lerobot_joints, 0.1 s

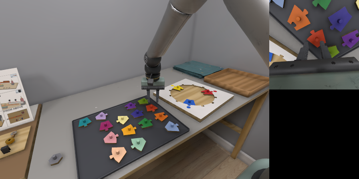R joints -3 36 -5 103 5 42 32, 559 -8 66, -1 0 -100, 60 80 0, 32. Torso joints 496. Base. Camera 95 323 437, 79 -39 -47, -47 -88 -7
{"j1.pos": -3.3, "j2.pos": 35.8, "j3.pos": -5.5, "j4.pos": 102.6, "j5.pos": 4.7, "j6.pos": 42.2, "j7.pos": 32.2, "grip.pos": 29, "t1.pos": 495.7, "forward.pos": 0.0, "left.pos": 0.0, "turn_left.pos": 0.0}

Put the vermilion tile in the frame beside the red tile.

{"j1.pos": -4.7, "j2.pos": 37.5, "j3.pos": -6.0, "j4.pos": 102.3, "j5.pos": 5.5, "j6.pos": 40.3, "j7.pos": 35.5, "grip.pos": 29, "t1.pos": 495.8, "forward.pos": 0.0, "left.pos": 0.0, "turn_left.pos": 0.0}
